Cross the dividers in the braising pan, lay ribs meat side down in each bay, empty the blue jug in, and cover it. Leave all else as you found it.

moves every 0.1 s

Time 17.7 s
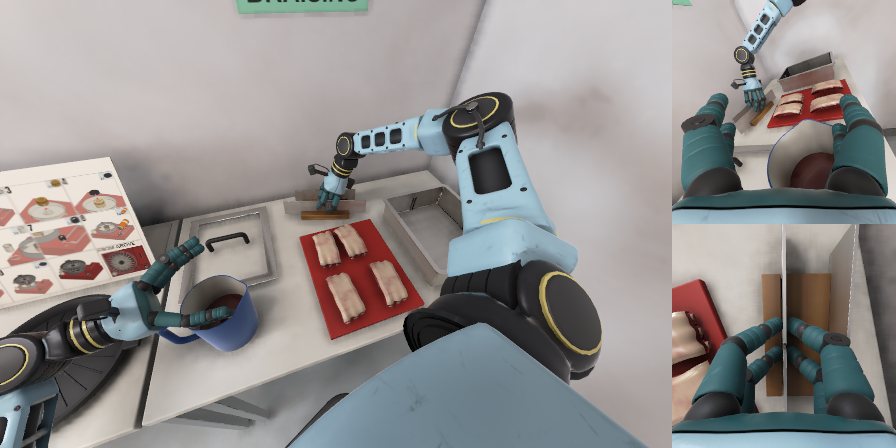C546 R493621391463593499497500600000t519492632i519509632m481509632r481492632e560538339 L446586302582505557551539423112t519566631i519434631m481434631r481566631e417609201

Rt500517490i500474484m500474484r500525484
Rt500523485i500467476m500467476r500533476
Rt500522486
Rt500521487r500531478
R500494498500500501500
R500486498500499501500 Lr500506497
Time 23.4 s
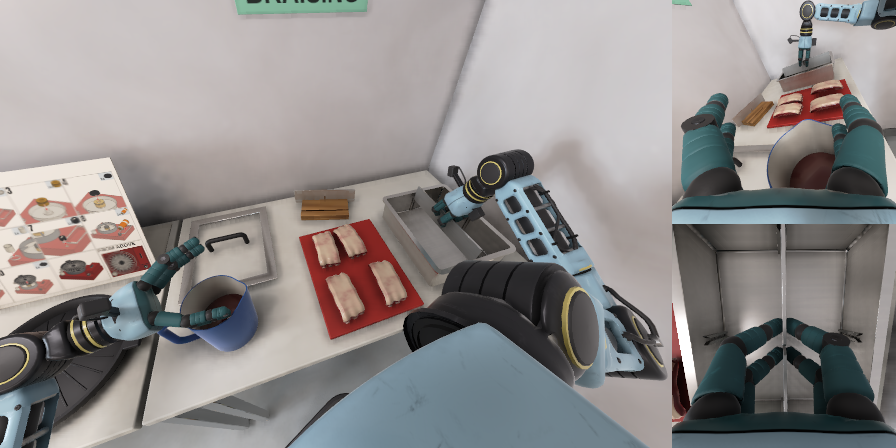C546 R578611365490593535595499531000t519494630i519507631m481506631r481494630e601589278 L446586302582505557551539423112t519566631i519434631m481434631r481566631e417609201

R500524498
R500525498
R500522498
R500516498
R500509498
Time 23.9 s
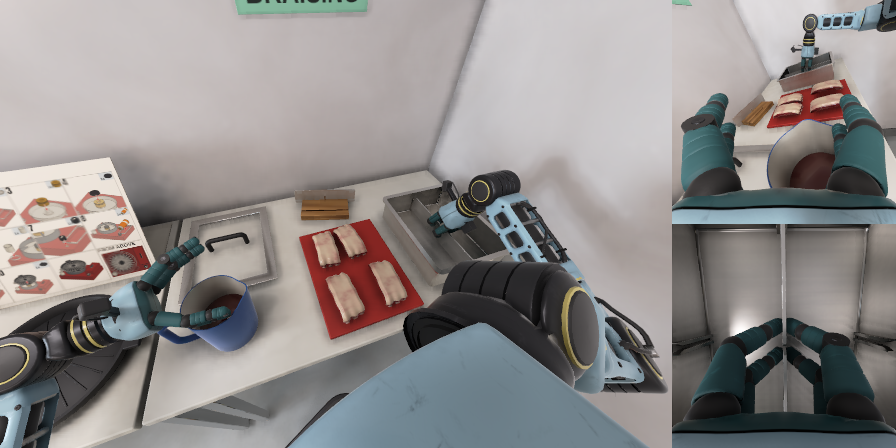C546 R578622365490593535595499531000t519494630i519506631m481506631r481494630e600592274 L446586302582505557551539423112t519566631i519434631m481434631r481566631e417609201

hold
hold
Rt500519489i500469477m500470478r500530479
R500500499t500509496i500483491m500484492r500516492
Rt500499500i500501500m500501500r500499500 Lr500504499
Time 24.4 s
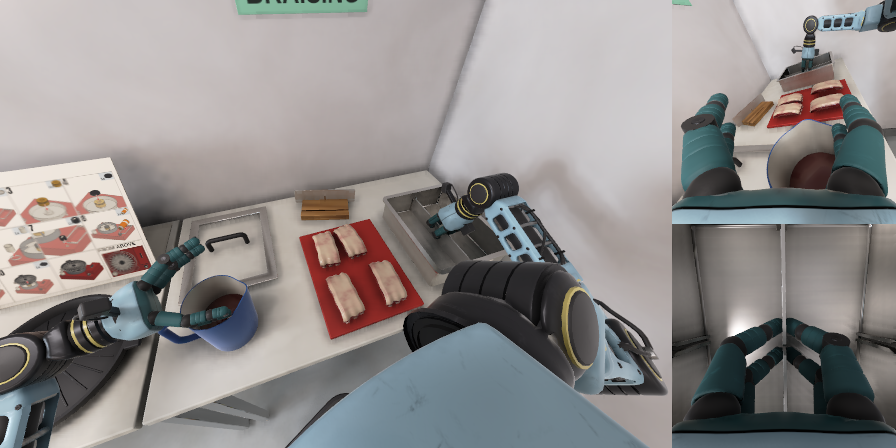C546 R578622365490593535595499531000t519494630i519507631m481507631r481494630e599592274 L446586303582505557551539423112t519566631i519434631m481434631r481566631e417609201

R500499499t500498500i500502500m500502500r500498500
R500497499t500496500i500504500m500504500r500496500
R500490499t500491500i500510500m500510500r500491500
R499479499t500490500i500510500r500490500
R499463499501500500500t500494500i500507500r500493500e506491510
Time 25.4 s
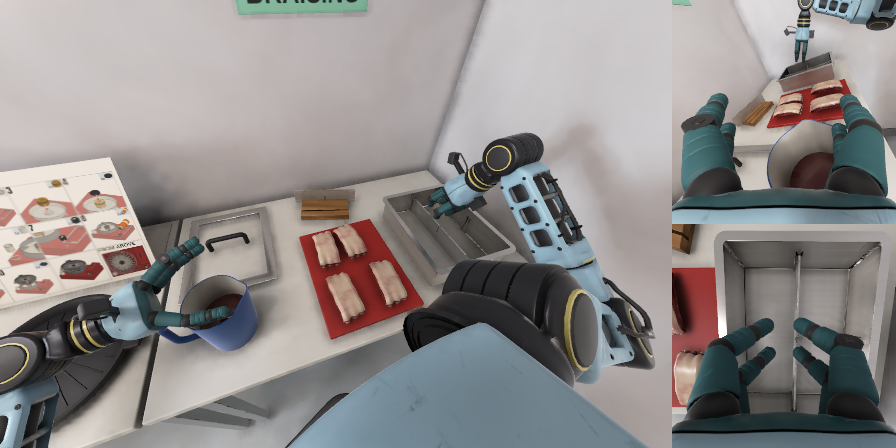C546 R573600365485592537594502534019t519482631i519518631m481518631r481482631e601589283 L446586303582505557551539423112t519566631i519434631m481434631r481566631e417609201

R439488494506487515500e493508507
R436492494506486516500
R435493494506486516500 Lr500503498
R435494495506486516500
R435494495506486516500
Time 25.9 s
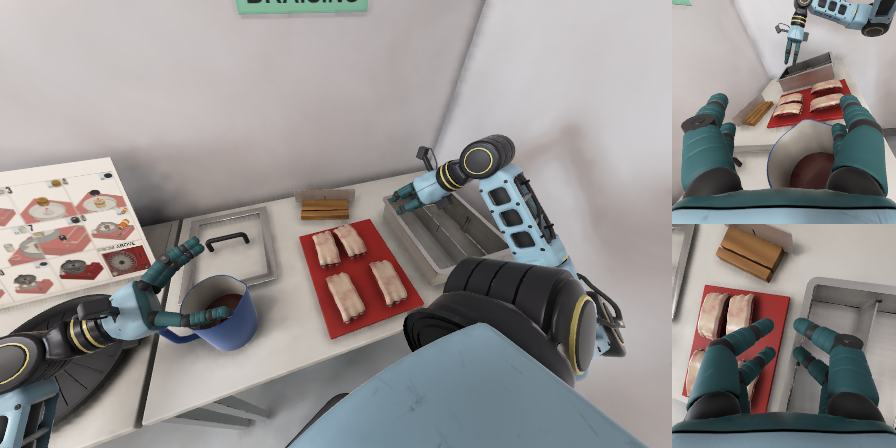C546 R543595363456581538582519554019t519482631i519518631m481518631r481482631e598593287 L446586303582505557551539423112t519566631i519434631m481434631r481566631e417609201

R435494496506486516500
R435494500506484515500
R437495505506482512500
R444497515505480506500
R453498524505479500500e496473549
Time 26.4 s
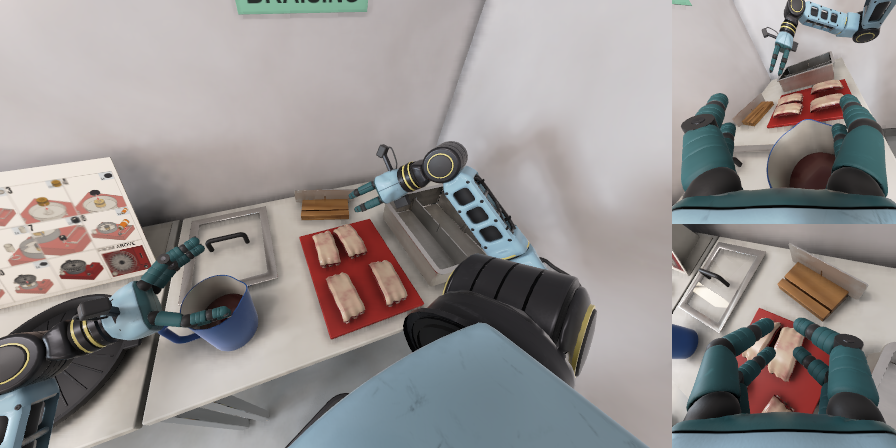C546 R518593364436569532565527571019t519482631i519518631m481518631r481482631e594593297 L446586303582505557551539423112t519566631i519434631m481434631r481566631e417609201

R464500531504479495500
R473501534504480492500 Lr500503499
R479501536504481489500
R483501536505482488500
R489501533505486489500e484449537
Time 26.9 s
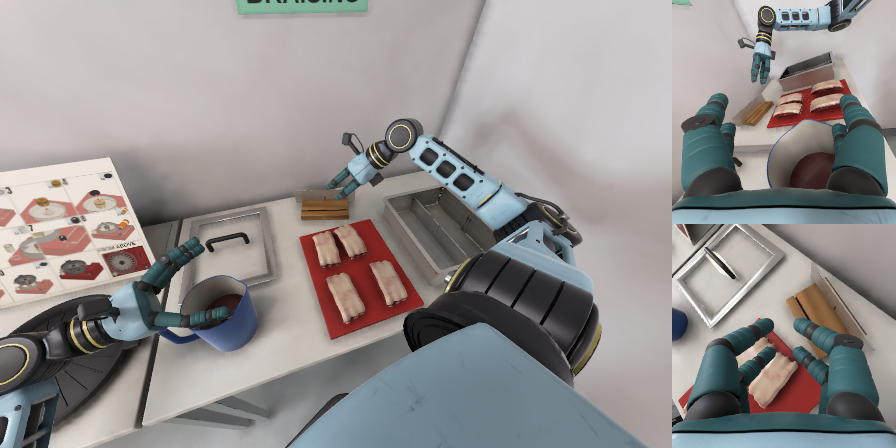C546 R502593378436576513539517591019t519482631i519518631m481518631r481482631e591571320 L446586302582505557551539423112t519566631i519434631m481434631r481566631e417609201

R495500530504489491500e477481527
R495500525503490492500
R491500525503489492500 Lr500503499
R487501529504486490500
R484502533504484488500
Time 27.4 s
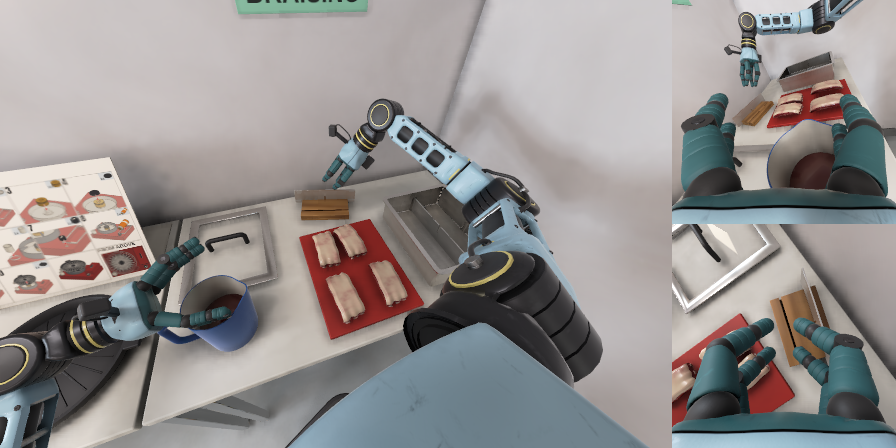C546 R500594389444583507525509596019t519482631i519518631m481518631r481482631e576571331 L446586302582505557551539423112t519566631i519434631m481434631r481566631e417609201

R482503535505482486500
R482509534505483486500
R484520530504484488500
R488528523503488490500
R494529513503493494500
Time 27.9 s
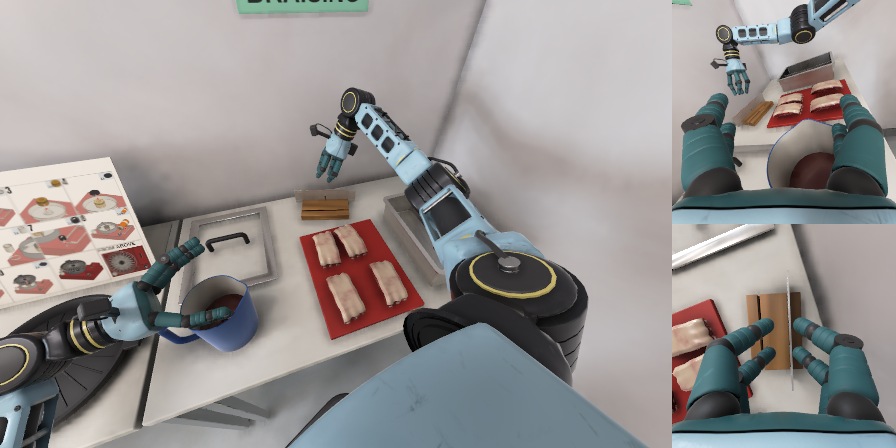C546 R493600405460592498499502600019t519482631i519518631m481518631r481482631e550568340 L446586302582505557551539423112t519566631i519434631m481434631r481566631e417609200

R498523504 Lr500503499
R500514500
hold
hold
hold
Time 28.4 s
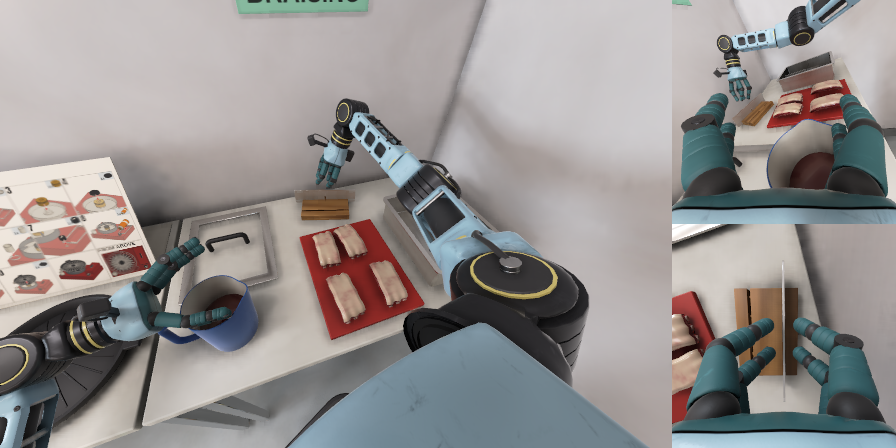C546 R492606406462593499497500600019t519482631i519518631m481518631r481482631e548569340 L446586302582505557551539423112t519566631i519434631m481434631r481566631e417609200

hold
R501506499t500499500i500501500m500501500r500499500
R501513498
R500522498
R500526498i500501500 Lr500504499
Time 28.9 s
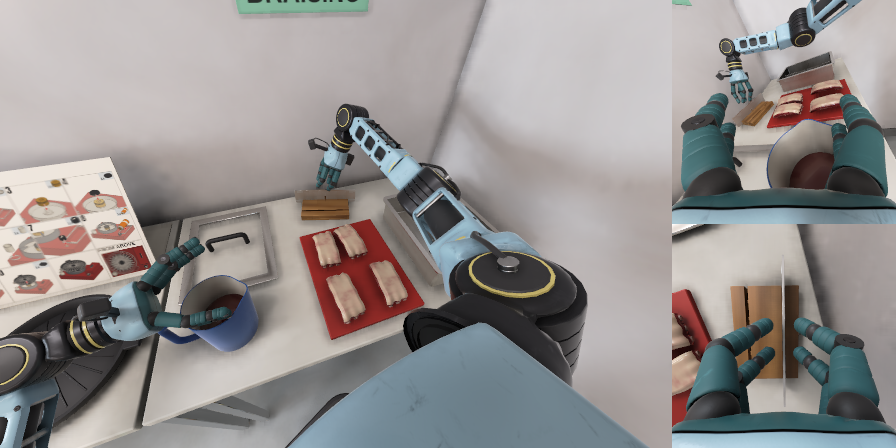C546 R492609406462593499497500600020t519481631i519518631m481519631r481481631e548571340 L446586302582505557551539423112t519566631i519434631m481434631r481566631e417609201

R500526499
R500523499
R500519499
R501515498
hold
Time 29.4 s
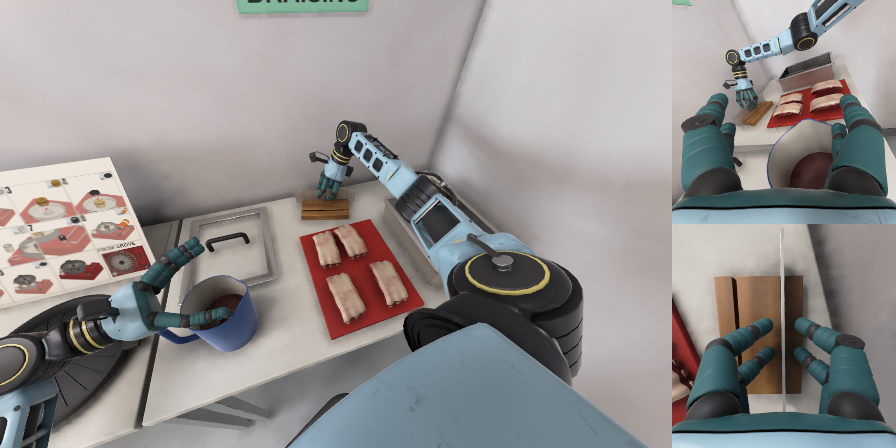C546 R492620406462593499497500600021t519481631i519519631m481519631r481481631e548574339 L446586302582505557551539423112t519566631i519434631m481434631r481566632e417609200

R500503498
Lr500503498
hold
Lr500504497
Rt500504500i500495500m500495500r500505500
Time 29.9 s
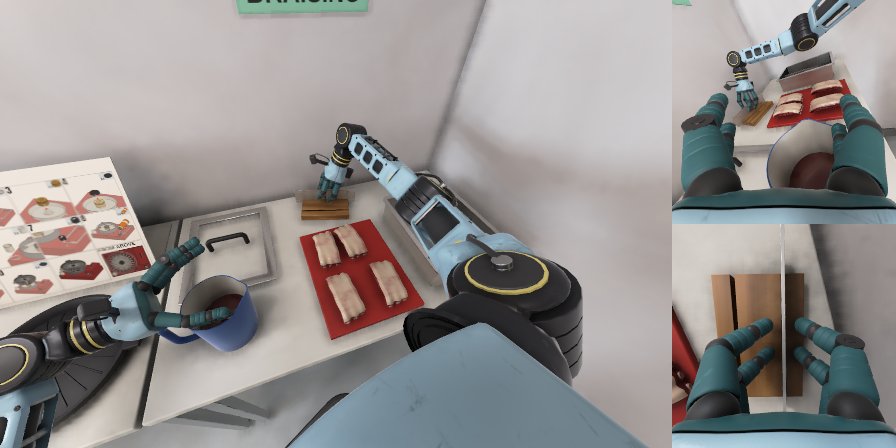C546 R492621406462593499497500600021t519481631i519519631m481519631r481481631e548575338 L446586302582505557551539423112t519566631i519434631m481434631r481566631e417609201

hold
Rt500504500i500495500m500495500
Rt500504500i500495500m500495500r500505500
Rt500504500i500495500m500495500r500505500
Rt500504500i500495500m500495500r500505500 Lr500504499
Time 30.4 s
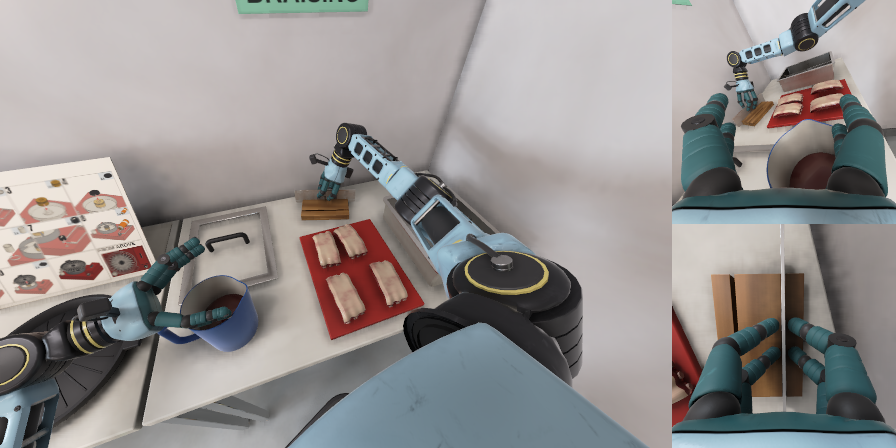C546 R492621406462593499497500600007t519488631i519511631m481512631r481489631e548575338 L446586302582505557551539423112t519566631i519434631m481434631r481566631e417609200

Rt500504500i500495500m500495500r500505500
Rt500504500i500495500m500495500r500505500
Rt500504500i500495500m500495500r500505500
Rt500499500i500498499m500498499r500501499
Rt500508496i500485493m500486493r500514493
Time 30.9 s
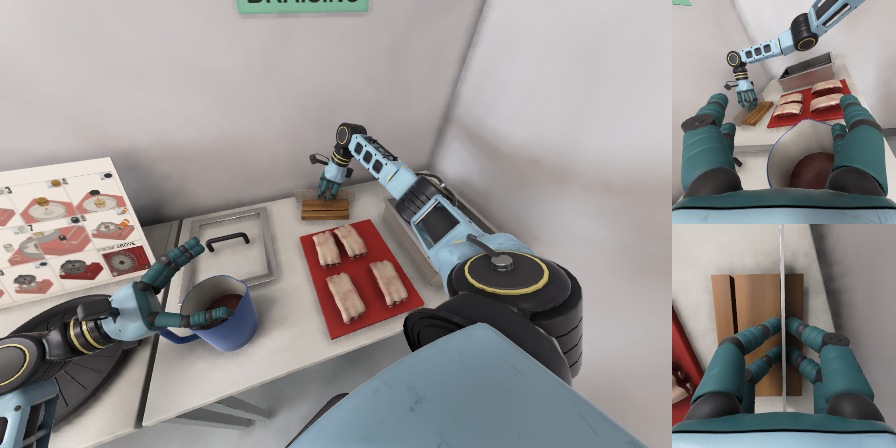C546 R492621406462593499497500600000t519491631i519508632m481508632r481492632e548575339 L446586302582505557551539423112t519566631i519434631m481434631r481566631e417609201

Rt500516490i500474483m500474483r500526483
Rt500522487i500467476m500467477r500534476
hold
Rt500520488i500469477r500532477
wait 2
R500491499500499500500
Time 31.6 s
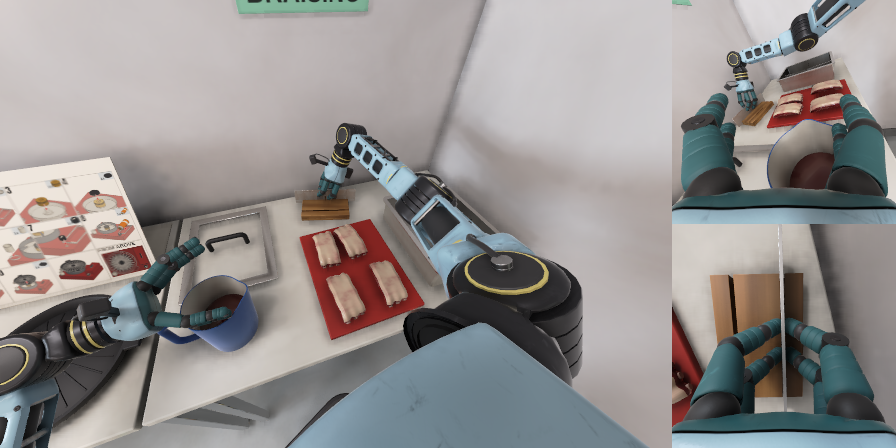C546 R492621406463593499497500600000t519493629i519506630m481506630r481494630e548575338 L446586302582505557551539423112t519566631i519434631m481434631r481566631e417609200

R500481499
R500468499
R500458498500500500500t500515492i500475484m500475484r500526484
R500447498r500527483
R503441497t500518490i500472480m500471480r500529480
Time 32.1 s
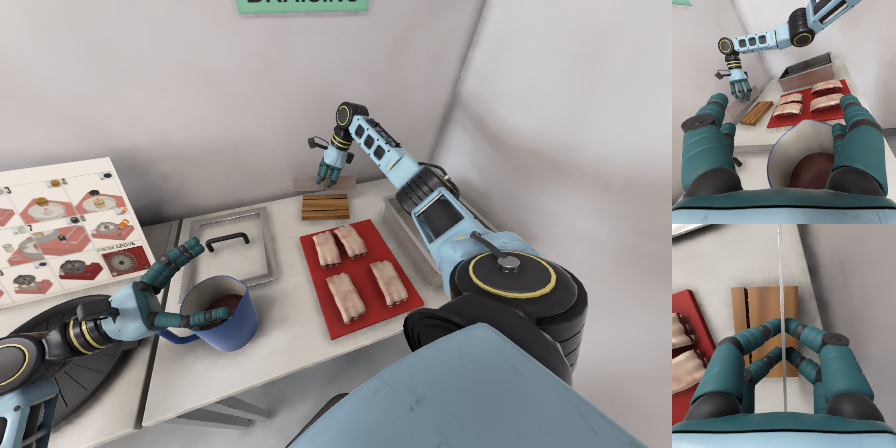C546 R492606406463593499496500600000t519493630i519506630m481506630r481493630e548570340 L446586302582505557551539423112t519566631i519434631m481434631r481566631e417609200

R515444492500499500500t500520488i500469477m500469477r500532477
R529454486500497500500e526487500
R544471480500496500500
R554486476499495500500m500469478
R560496473499495500500
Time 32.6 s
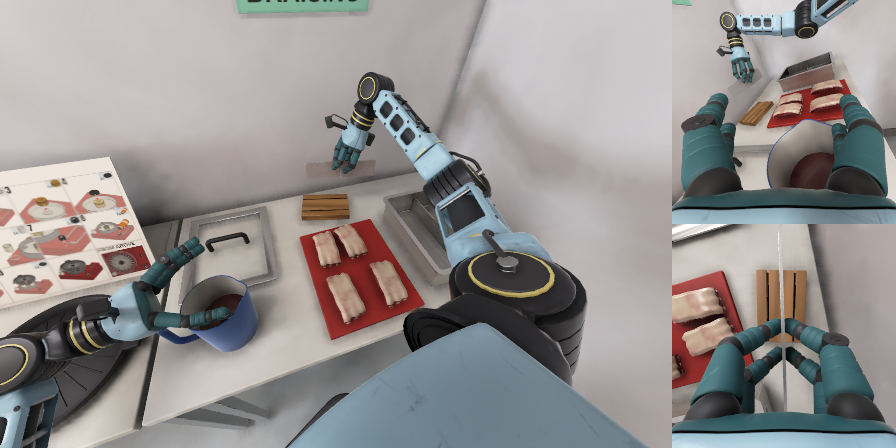C546 R508591400463593497492500600000t519493629i519505630m481506630r481494630e561566339 L446586302582505557551539423112t519566631i519434631m481434631r481566631e417609200

R561499473499494500500
R562499472500494500500
R562499472499494500500
R561499472499494499500
R559498472499493499500e546423461 Lr500503498
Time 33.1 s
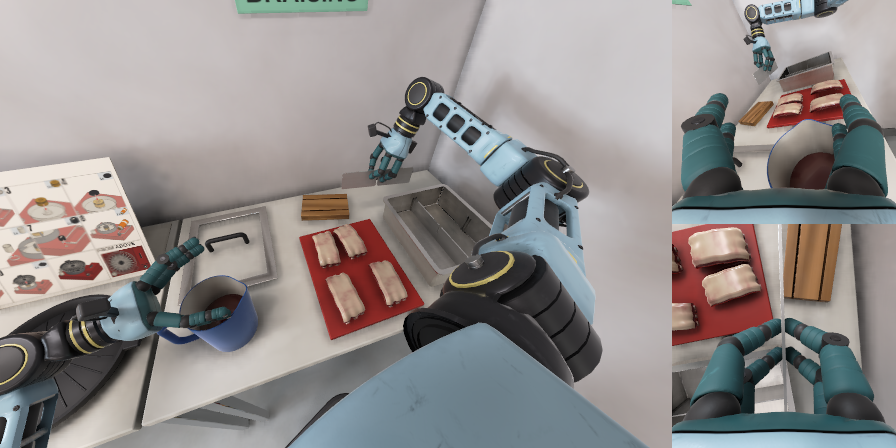C546 R534592389463593494484500599000t519493629i519505630m481506630r481494630e587558327 L446586302582505557551539423112t519566631i519434631m481434631r481566631e417609200

R559498472500494499500e533418460
R561497472500495500500
R563498472500496500500
R563499473500495500500
R563499473500495500500 Lr500504499
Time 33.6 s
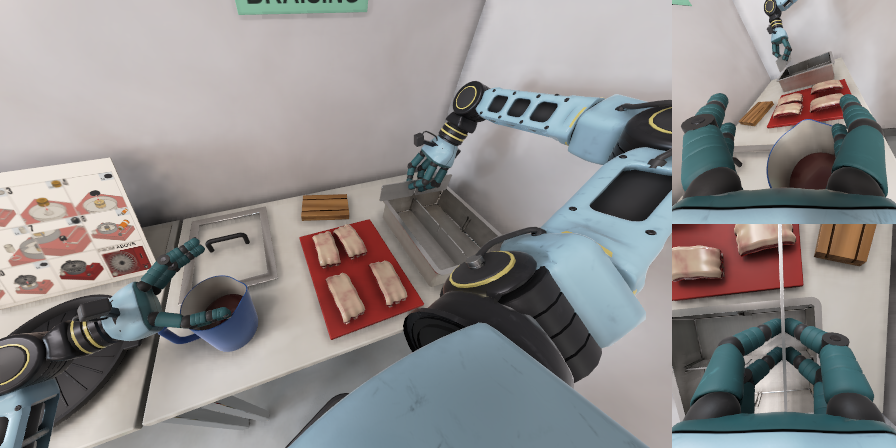C546 R557592379463593491476500597000t519493629i519505630m481506630r481494630e598531310 L446586302582505557551539423112t519566631i519434631m481434631r481566631e417609201

R562499473499495499500
R559499474499495499500
R555501476499495499500
R542504481500496499500
R528508487
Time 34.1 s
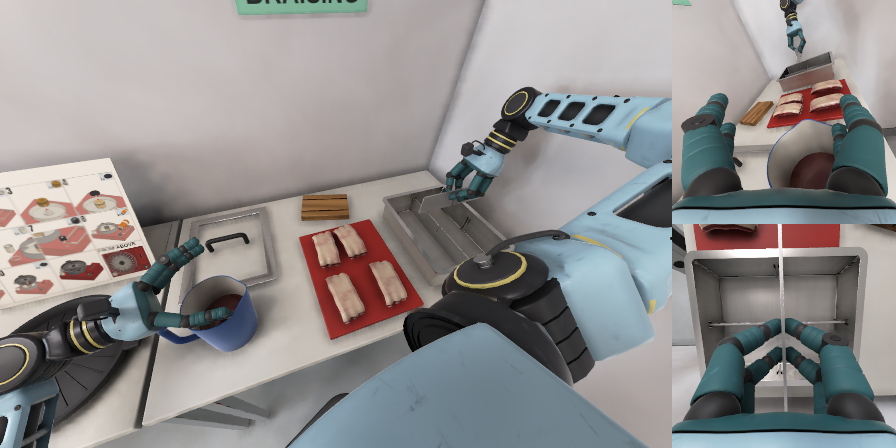C546 R582593368464593488469500595000t519493629i519505630m481506630r481494630e602527300 L446586302582505557551539423112t519566631i519434631m481434631r481566631e417609201

R514507492
R506503496
hold
hold
hold
R497502496501501498500
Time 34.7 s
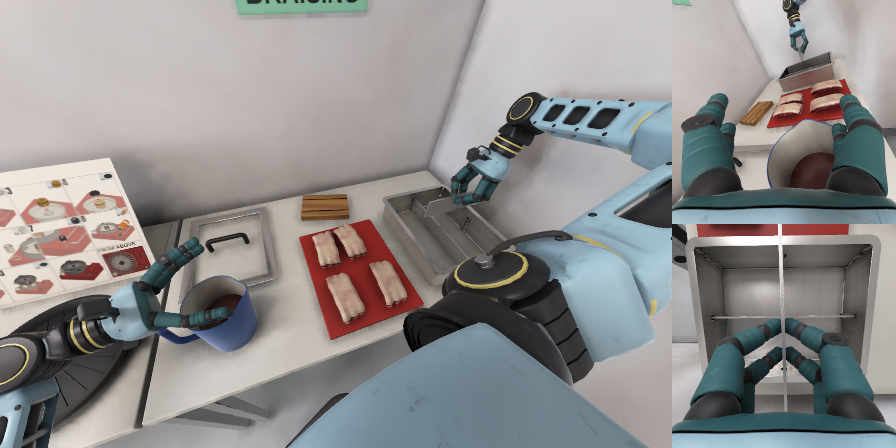C546 R585595367465593488469500595000t519493629i519505630m481506630r481494630e603527299 L446586302582505557551539423112t519566631i519434631m481434631r481566631e417609201

R492506494502502497500
R487509492503502496500
R485510493503501496500
R486510494502500496500e497493498
R489511495502500497500
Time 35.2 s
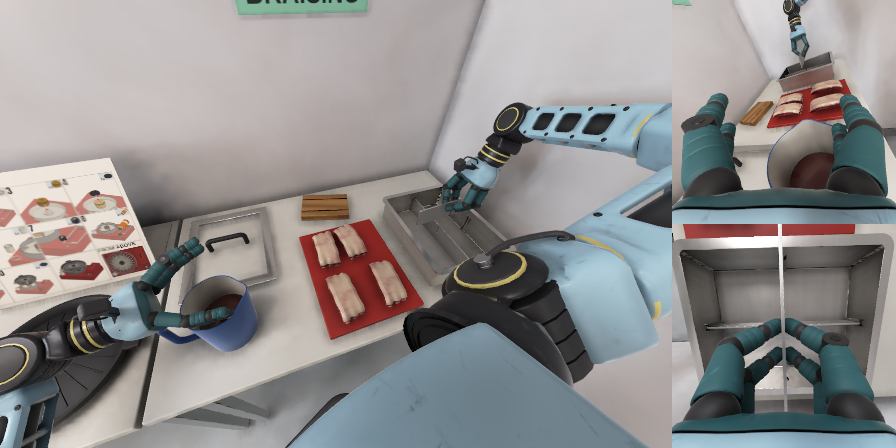C546 R580599365470595492470499596000t519493629i519506630m481506630r481494630e602524296 L446586302582505557551539423112t519566631i519434631m481434631r481566631e417609201

R493512496501500497500
R496512497
R497510498
R496507498
R496504497
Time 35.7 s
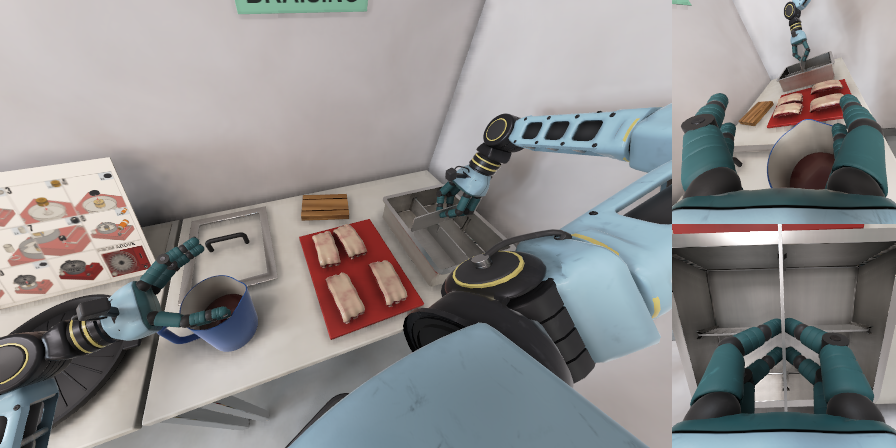C546 R578604364472596492470499595000t519493629i519506630m481506630r481494630e602524297 L446586302582505557551539423112t519566631i519434631m481434631r481566631e417609201

R496503497500500502500 Lr500503499
R498503498499500504500
R500505499499500505500
R503507500499500505500
R503509500499500505500t500519489
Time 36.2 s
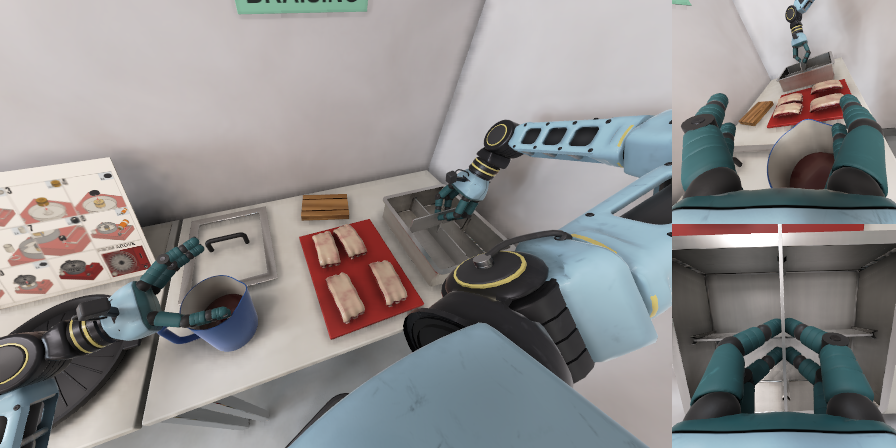C546 R577606364468594491471499596000t519493629i519506630m481506630r481494630e603526298 L446586302582505557551539423112t519566631i519434631m481434631r481566631e417609201

R503512499
R502514499499500502500
R501519499
R500523498
R500525498
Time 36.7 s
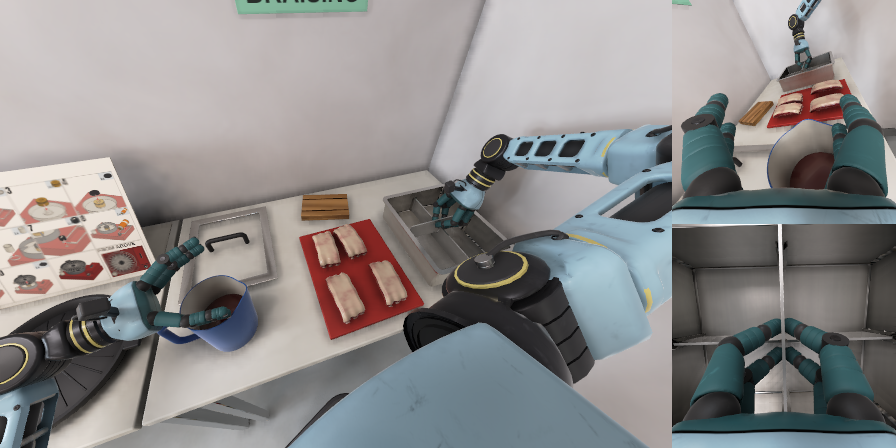C546 R578615364464593490470499596000t519493629i519506630m481506630r481494630e603530301 L446586302582505557551539423112t519566631i519434631m481434631r481566631e417609201

R500525498
R500520498
R500514498
R501507498
Lr500503498
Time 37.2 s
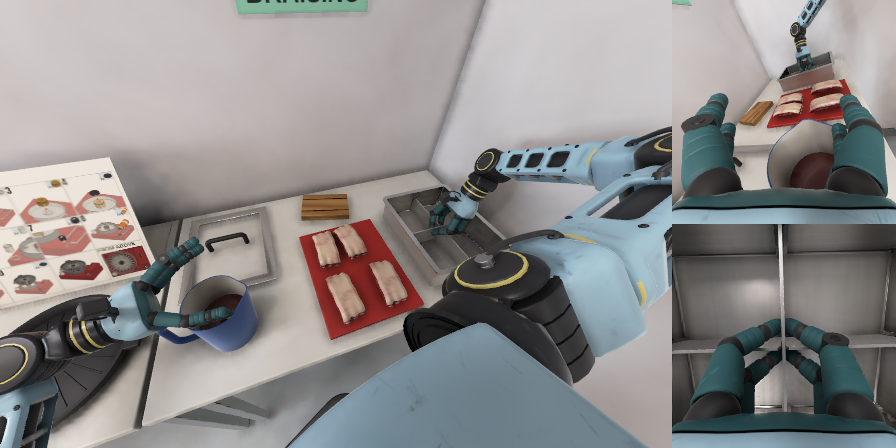C546 R578622365464593490471499596000t519493629i519506630m481506630r481494630e603533303 L446586302582505557551539423112t519566631i519434631m481434631r481566631e417609201

hold
hold
R500501498t500510495i500483490m500483490r500518490 L498496496502499503500
R500500498t499500500i500501500m500501500r500501500 L494490494504498506500
Rt500498500i500502500m500502500r500498500 L489481489508497510500
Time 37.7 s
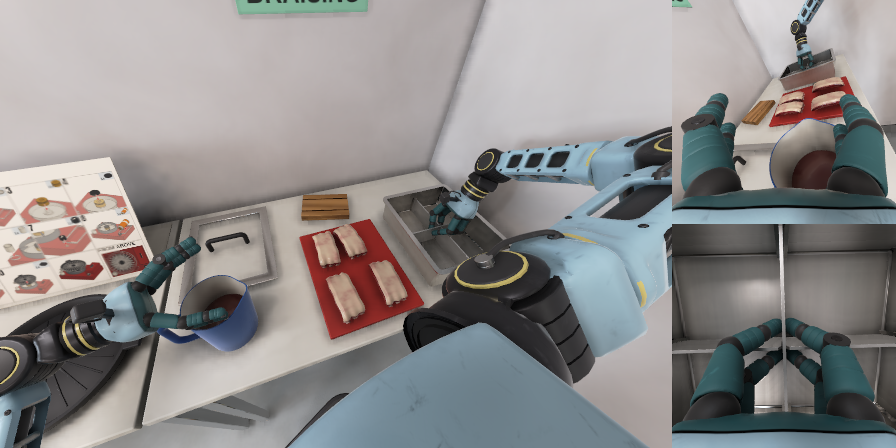C546 R578622365464593490471499596000t518492630i519508631m481508631r481493631e603533304 L445584301581507558550543425112t519566631i519434631m481434631r481568630e416609200

R500498498t500496500i500503500m500503500r500496500 L485473486510497513500r500500501
R500491499t500491501i500509500m500509500r500490500 L482468484512496516500r500498501
R499480498t500491501i500511500m500510500r500490500 L481466482512495517500
R499465498t500495501i500508500m500507500r500493500 L480465481513495518500r500498501
R498453498i500503500m500503500 L480465481513495518500
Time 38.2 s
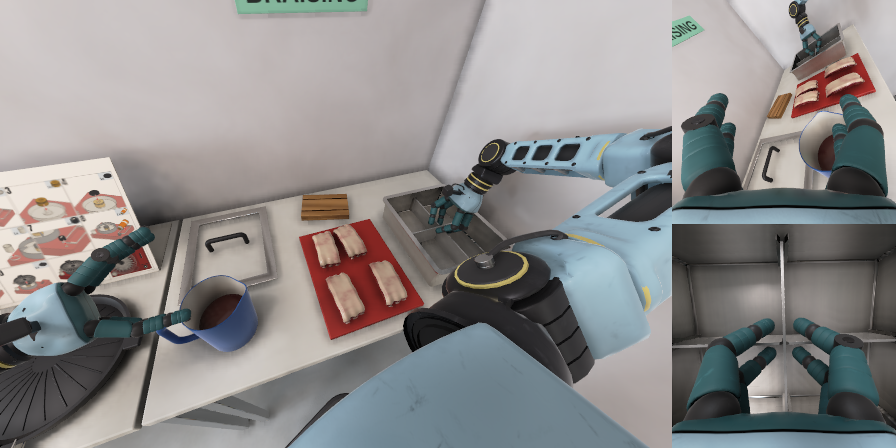C546 R578615364464593490470499596019t518483631i519518631m481518631r481483631e603531301 L437571295574516566541567438112t519566631i519434631m481434631r481567631e410604196

R491446497500498501500t500499500 L480465481513495518500
R482446496500496502500t500499500e498484488 L480465482513495517500
R467454494500493505500e498488493 L480465482513495517500
R455464492500490507500 L480465482513495517500
R446473491500487508500 L481467483512495517500
